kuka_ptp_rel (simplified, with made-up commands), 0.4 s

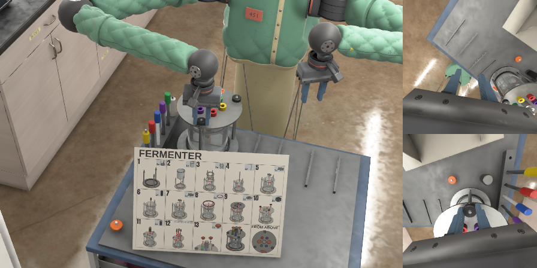R joints 97 41 -90 113 -84 92 64, 696 -101 210, 0 0 -100, 16 -99 0, 26. L joints 101 56 -83 127 104 -99 -80, 589 213 289, 0 0 -100, 46 -89 0, 40. Torso joints 713. Base. Camera 1897 184 1304, -71 -17 -68, -25 97 2

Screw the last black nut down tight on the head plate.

R: PTP_REL {A1 1.06, A2 -0.08, A3 -1.39, A4 -0.02, A5 0.45, A6 -1.00, A7 44.55}
R: GRIP(0.0)
L: PTP_REL {A1 -0.06, A2 0.01, A3 -0.04, A4 0.01, A5 -0.07, A6 0.05, A7 -0.02}
